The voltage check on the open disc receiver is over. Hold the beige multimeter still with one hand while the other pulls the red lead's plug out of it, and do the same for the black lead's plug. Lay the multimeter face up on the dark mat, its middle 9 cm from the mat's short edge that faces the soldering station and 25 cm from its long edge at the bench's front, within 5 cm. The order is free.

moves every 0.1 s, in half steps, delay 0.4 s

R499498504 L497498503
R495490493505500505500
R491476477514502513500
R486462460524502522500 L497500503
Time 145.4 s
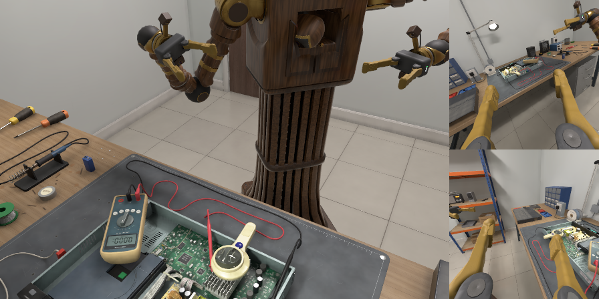C535 R482581457568508427430533437100e470636539 L598594459414507450450498587100e696553531

R484454450529504527500
R482450443532504530500
R480450440532504530500
R477450438532506530500
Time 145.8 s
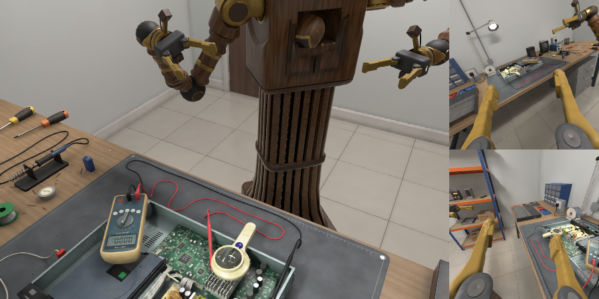C535 R481579455568514428428533439100e466634537 L598594458414507450450498587100e696553531

R475452435532506531500
R472456431532508531500
R469458426532508531500e431306450
R460468418530510531500e446290466
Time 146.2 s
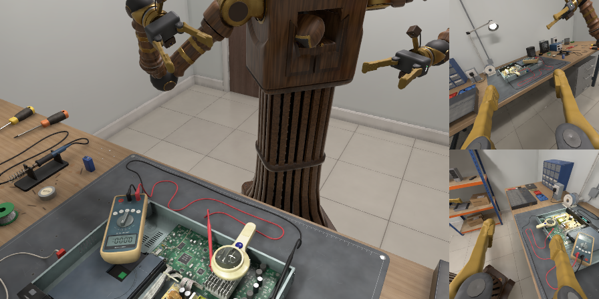C535 R479571444562539432422531446100e445617525 L598594458414507450450498587100e696553531

R452478408528512531500e467286464
R446498400523514525500
R441518393516518520500
R437542394509520514500e520394445
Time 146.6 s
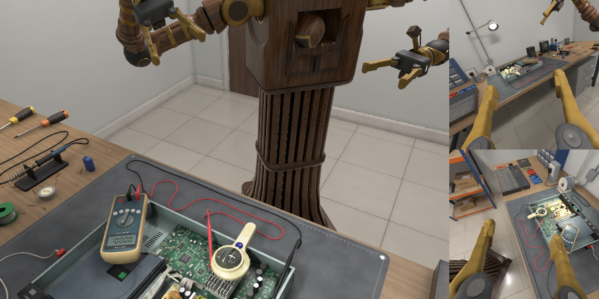C535 R474564431550563440414526455100e430590515 L598594458414507450450498587100e696553531

R432556399504522511500e525424440
R434556400506522511500e538424426
R434548398511520515500e556414404
R435532396516520520500
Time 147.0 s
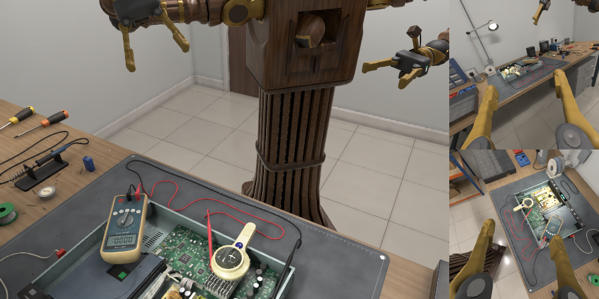C535 R465564413535577447408519466100e427562510 L598594458414507450450498587100e696553531

R436518400521520525500
R444512410521520525500
R455512425516518522500
R470514450509514514500
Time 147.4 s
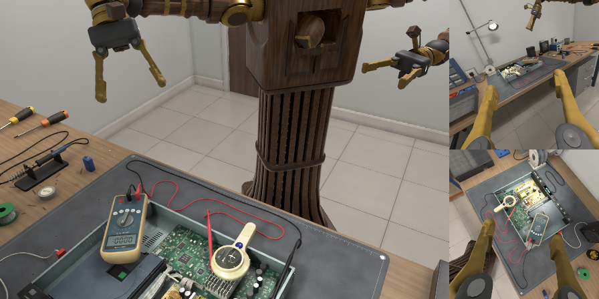C535 R453573395523583449403513478100e430551502 L598594458414507450450498587100e696553531

hold
R492504500
hold
R500500510500500502500
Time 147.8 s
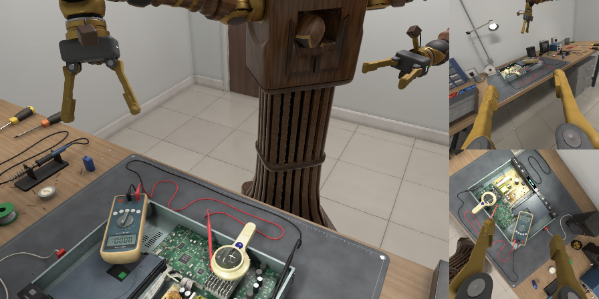C535 R444576379507590458401503489100e445538482 L598594458414507450450498586100e696553531

hold
hold
hold
hold
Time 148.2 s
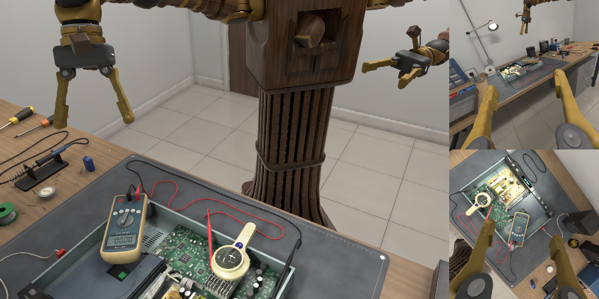C535 R442577376504591458400501492100e451538477 L598594459414507450450498587100e696553531

hold
R501498516
hold
hold
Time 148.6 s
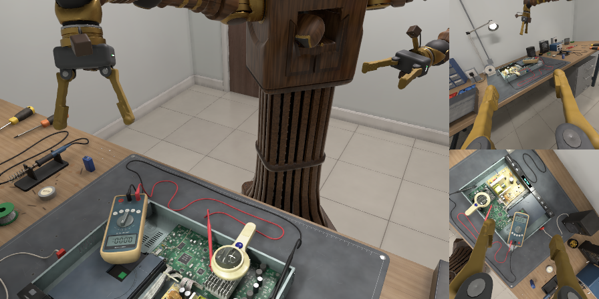C535 R442577376504591459400500491100e451538477 L598594458414507450450498587100e696553531

R499496512
hold
hold
hold
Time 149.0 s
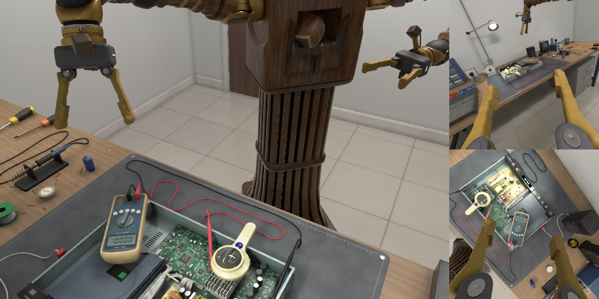C535 R442577377504591459400500491100e450538478 L598594458414507450450498587100e696553531

R501504513e534512466 L497504503e489500475
R501514513e534522466 L497514503e489510475
R499526512e536534467 L497528503e489522475
R500538510e536546465 L497540503e489534473
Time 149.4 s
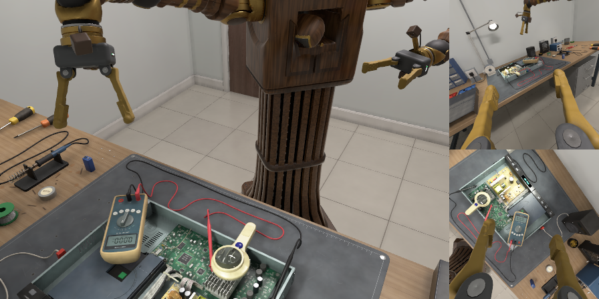C535 R442577376504591459400500491100e450538478 L598594458414507450450498587100e696553531

R500550510e532552466 L497550503e488542471
R502552511e531554468 L497550503e488540471
R501550513e531554468 L497548503e487540473
R502544511e534554466 L497546503e489542475
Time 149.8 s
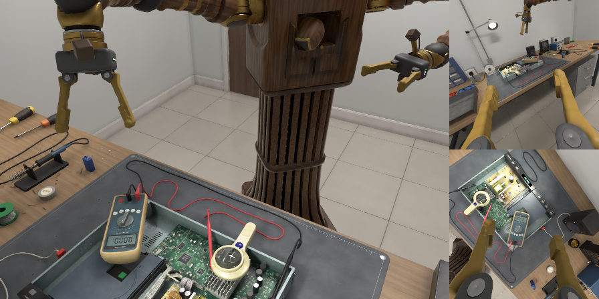C535 R442580377504591459400500491100e450540478 L598597458414507450450498587100e696555531

R502542511e534552466 L499544504e489540475
R502538511e536548467 L499540504e489536475
R502544511e534550466 L497544503e489538475
R502540511e536550467 L497542503e489538475
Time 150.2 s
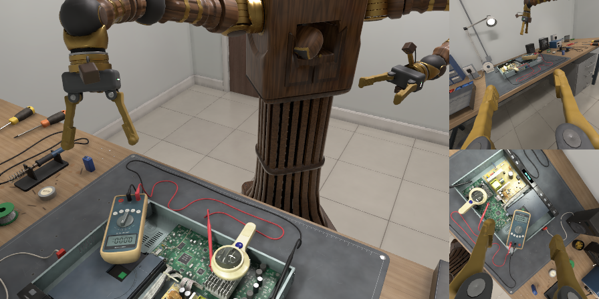C535 R442589377504591459400500491100e450548478 L598606458414507450450498587100e696563531

R500544510e534554466 L497546503e489542475
R500542510e534552466 L497542503e489540477
R502542511e534552466 L497542503e491540476
R502542511e533552468 L497542503e491540477
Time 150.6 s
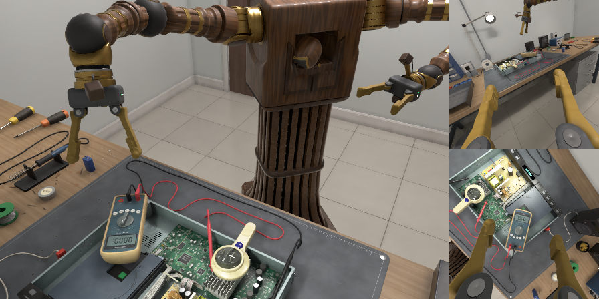C535 R442596377504591459400500491100e450555478 L598613459414507450450498587100e696571531

R502546509e533554468 L499548504e489542475
R500542508e533552468 L499544504e489538477
R500542510e531548468 L497542503e489538475
R502536511e533546468 L497536503e491534477
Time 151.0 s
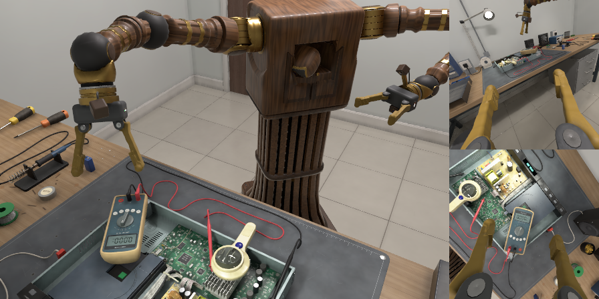C535 R442604377504591459400500491100e450563478 L598621459414507450450498587100e696579531

R502538511e533548470 L497540503e491538477
R502540511e533550468 L497542503e491538477
R500546510e531554470 L498546502e491542477
R500544510e531554470 L497544503e491542477
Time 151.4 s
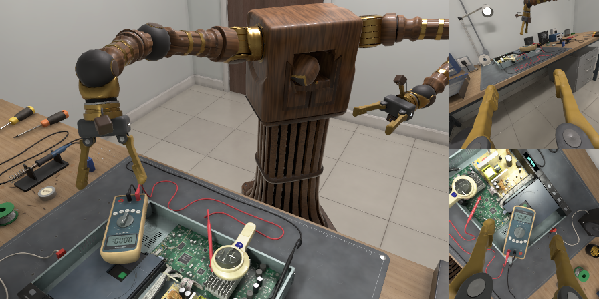C535 R442612377504591459400500491100e450571477 L598628459414507450450498587100e696586530

R500544508e531554470 L499544504e491540477
R500540508e531550470 L499540504e490536479
R500534508e533546470 L499534504e490532479
R502522511e535538469 L498522502e492526482
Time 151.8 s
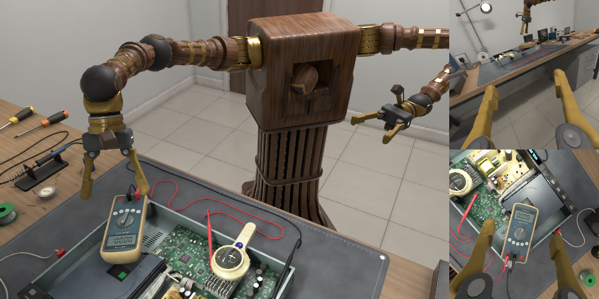C535 R442619377504591459400500491100e450578477 L598636458414507450450498587100e696594530

R502508511
hold
hold
hold
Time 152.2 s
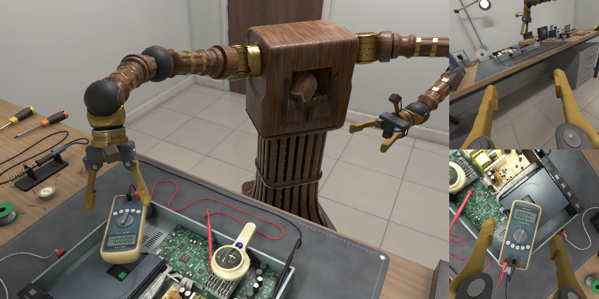C535 R442626376504591459400500492100e450586477 L598643459414507450450498587100e696601530

hold
hold
hold
hold
hold
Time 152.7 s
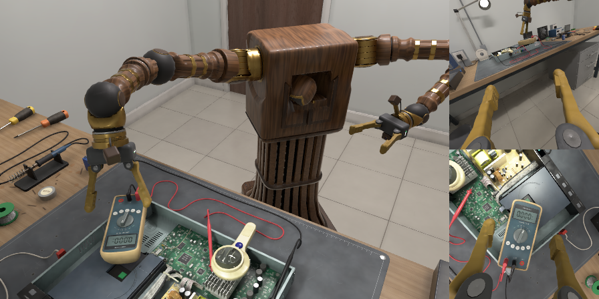C535 R442626377504591459400500491100e451588477 L598643458414507450450498587100e696603531

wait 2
R503518503
R503538497498502500500
R504558491
R502566490
R503566495
R502562498e531530468
R501554504e531520470
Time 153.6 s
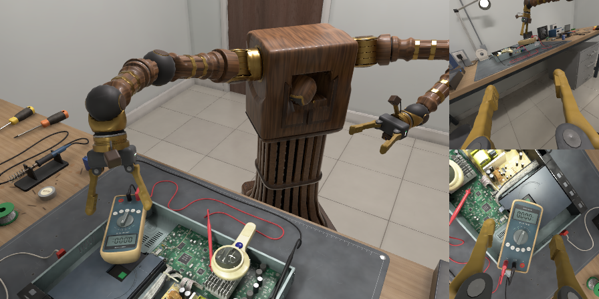C535 R442629376504591459400500492100e451589476 L598644459414507450450498587100e696603531

R501542506498502502500e529512471
R503524507e531510472
R502510509
hold
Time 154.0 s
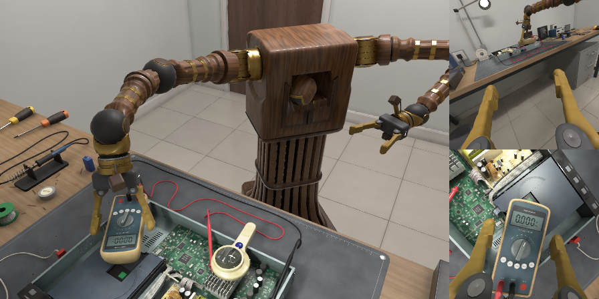C535 R443641373504591458400501492100e452594474 L598644458414507450450498587100e696603531

R500498510500500500460
R500498510500500500460
R500498510500500500460
R502498511500500500460
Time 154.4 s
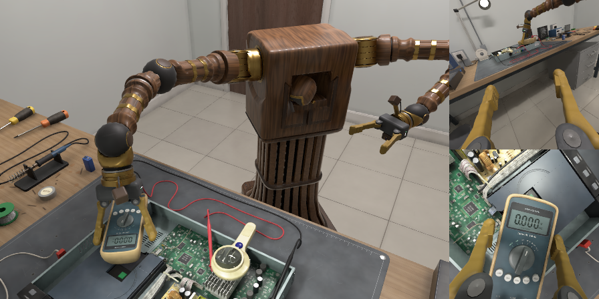C535 R443647372503590457400500493100e452593474 L598644458414507450450498587100e696603531

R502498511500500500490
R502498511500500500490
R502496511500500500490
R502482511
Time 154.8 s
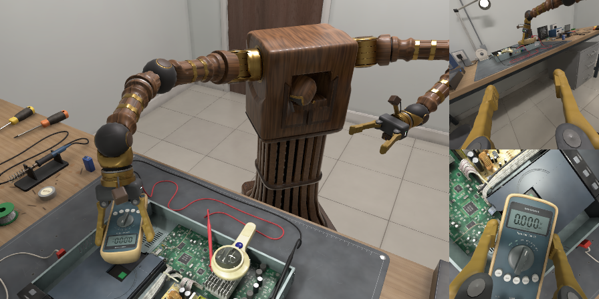C535 R442647372503590457400500493090e452593474 L598644458414507450450498587100e696603531

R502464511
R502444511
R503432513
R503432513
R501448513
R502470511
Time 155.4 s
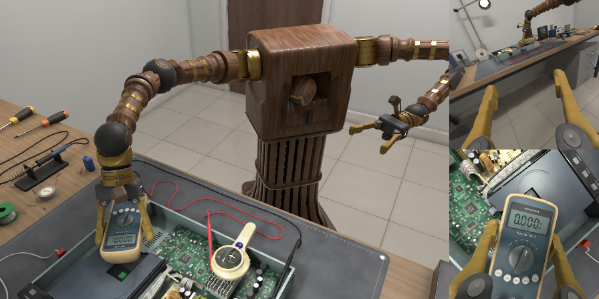C535 R442645372504590457400500493089e452593474 L598644458414507450450498587100e696603531

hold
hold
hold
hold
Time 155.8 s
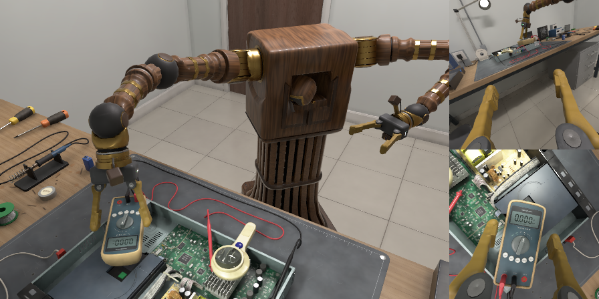C535 R443634372504590457400500492091e454589474 L598644458414507450450498587100e696603531

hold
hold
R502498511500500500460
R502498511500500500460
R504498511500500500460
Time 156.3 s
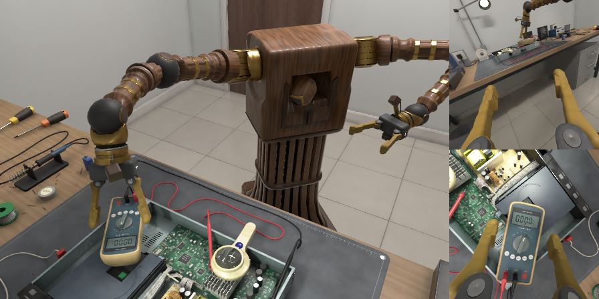C535 R442633372504590457400500493090e454589473 L598644458414507450450498587100e696603531

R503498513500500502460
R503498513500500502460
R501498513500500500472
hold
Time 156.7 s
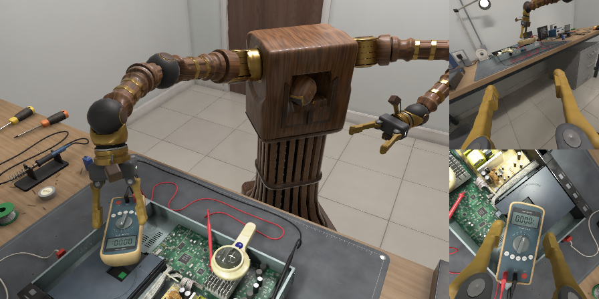C535 R442633372504590458400501492068e455589473 L598644458414507450450498587100e696603531

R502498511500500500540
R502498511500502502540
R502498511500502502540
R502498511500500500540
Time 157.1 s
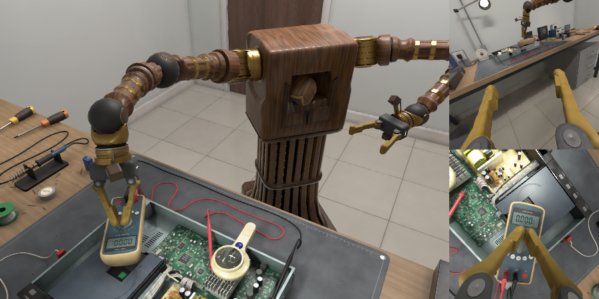C535 R443633372503590457400500492000e454589473 L598644458414507450450498587100e696603531

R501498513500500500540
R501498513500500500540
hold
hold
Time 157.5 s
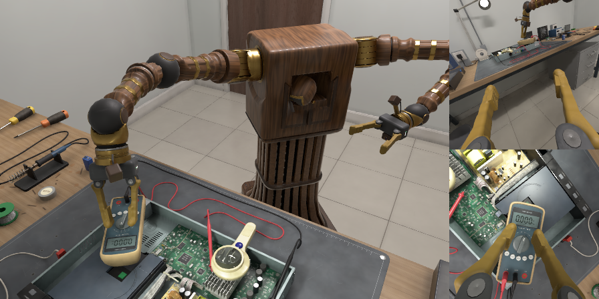C535 R443633372503591458400500493040e455589473 L598644458414507450450498587100e696603531

R502502511
R502520509500496500500
R501538506500494500500
R501550506500494500500
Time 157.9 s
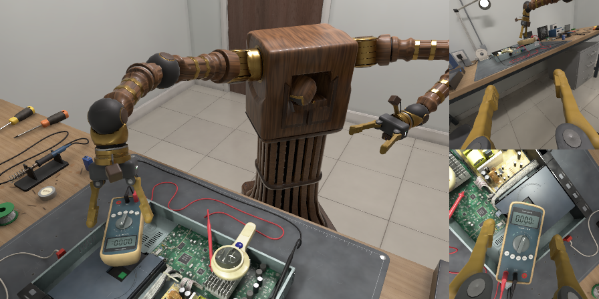C535 R442633372503591458400500492100e455589473 L598644458414507450450498587100e696603531

R500552508500496500500e532524466
R502548509e535516469
R500540508e538514467
R502524509500500502500
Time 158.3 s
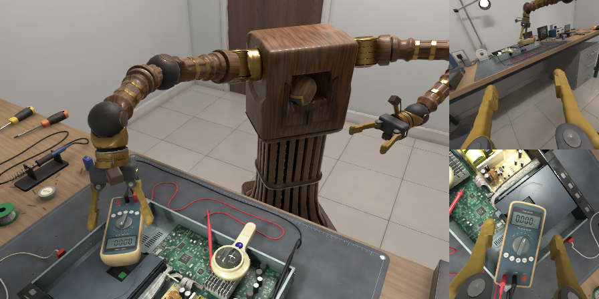C535 R442636372504591458400500491100e455590473 L598644458414507450450498587100e696603531

hold
hold
R501496513500500500460
R501498513500500500460
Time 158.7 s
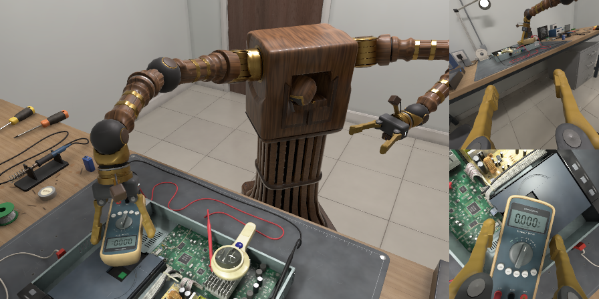C535 R442645371505591458401500489100e455591472 L598644458414507450450498587100e696603531

R501498513500500500460
R502498511500500502460
R502498511500500500490
R502498511500500500490
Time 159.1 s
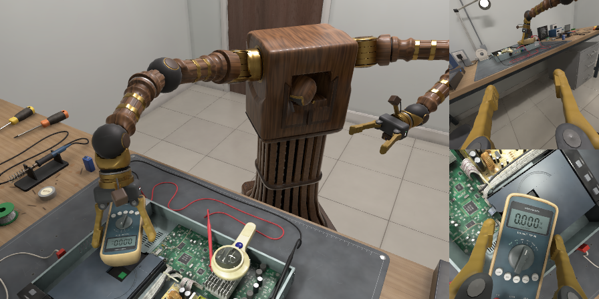C535 R442647371505591458401500489099e456591471 L598644458414507450450498587100e696603531

R502494511500502500490
R503480513
R503462513
R503442513e532512474
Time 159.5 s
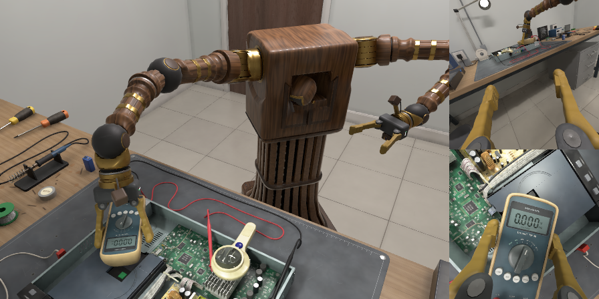C535 R442647371505591459401500488089e456592471 L598644459414507450450498587100e696603531

R505432515e535510471
R504438517500500500500
R502448517
R505464515
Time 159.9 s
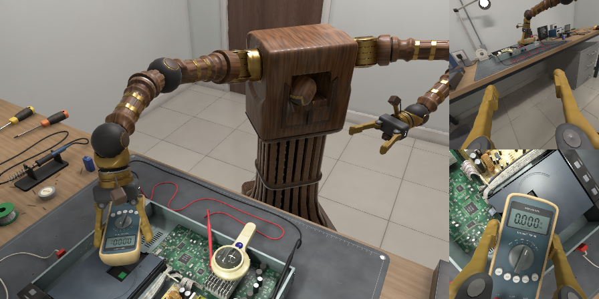C535 R442645371505591458401500489089e456591471 L598644458414507450450498587100e696603531

hold
hold
hold
hold
